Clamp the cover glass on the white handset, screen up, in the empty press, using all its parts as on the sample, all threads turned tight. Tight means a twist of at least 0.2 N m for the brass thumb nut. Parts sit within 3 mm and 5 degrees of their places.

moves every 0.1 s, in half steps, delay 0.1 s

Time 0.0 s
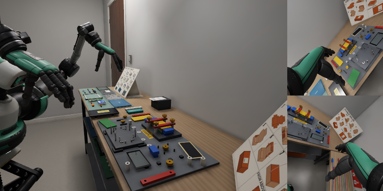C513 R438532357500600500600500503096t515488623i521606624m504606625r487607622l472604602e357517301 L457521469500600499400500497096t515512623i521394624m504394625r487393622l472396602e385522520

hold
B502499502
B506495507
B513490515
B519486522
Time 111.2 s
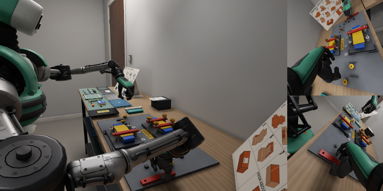C513 R514598368500600501457499591016t518525606i517569607m506544575r490540566l479539560e463542295 L475566493502600497419503558015t518474607i517433608m506456574r490460566l479461559e373530517

L500498504
hold
hold
hold
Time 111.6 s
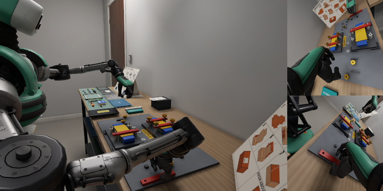C513 R514598367500600501458499591016t518525606i517569607m506544575r490540566l479539560e463542295 L475566494501600498419502558015t518474607i517433608m506456574r490460566l479461559e373530517

R500508500
R500516500498500501500
R500518500
R500514500
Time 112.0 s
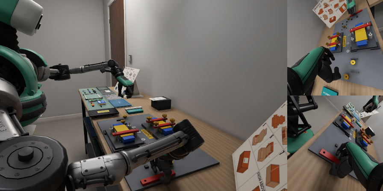C513 R514600367499600500458500591016t518525606i517569607m506544575r490540566l479539560e463543296 L475566494501600498419502558015t518474607i517433608m506456574r490460566l479461559e373530517

hold
hold
R500500500t500503500i500498500
Rt500505500i500495500
hold
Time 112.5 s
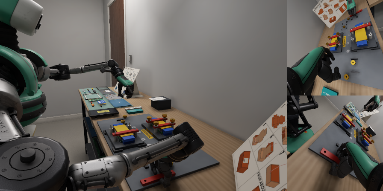C513 R514602367499600500457500591014t518527606i517568607m506544575r490540566l479539560e463543296 L475566494501600498419502558015t518474607i517433608m506456574r490460566l479461559e373530517

Ri501495500
Ri501495500
Rt500501500
Rt500498500i499500500
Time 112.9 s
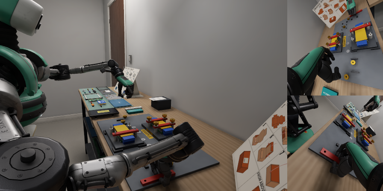C513 R514602368499600500458500591008t518530606i518563608m506544575r490540566l479539560e463543296 L475566494501600498419502558015t518474607i517433608m506456574r490460566l479461559e373530517

Rt500500499i500499499m500500499r500500499l500500499
Rt500503498i500497498m500500497r500500497l500500497
Rt500504498i501495498
Rt501505499i501495499m500500497r500500497l501500497
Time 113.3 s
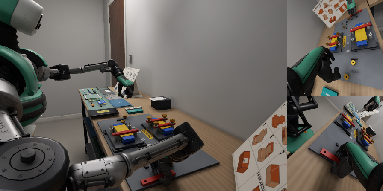C513 R514602367499600500458500591007t517531605i518562607m506544572r490540564l479539558e463543296 L475566494501600498419502558015t518474607i517433608m506456574r490460566l479461559e373530517

Ri501494498m500500497r500500497l501501498
Rm500500497r500500497l501501498
Rt500505498m500500497r500500497l500500498
Rm500500497r500500497l500500498
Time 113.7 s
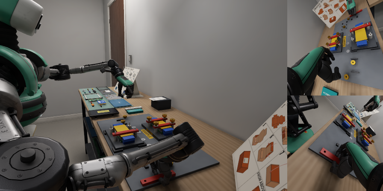C513 R514602367499600500458500591007t518531606i518562608m506544568r490540561l479540555e463543296 L475566494501600498419502558015t518474607i517433608m506456574r490460566l479461559e373530517

hold
Rm500500497r500501497l500501498
hold
R500502500m500500497l500501498
Rm500501498r499501499
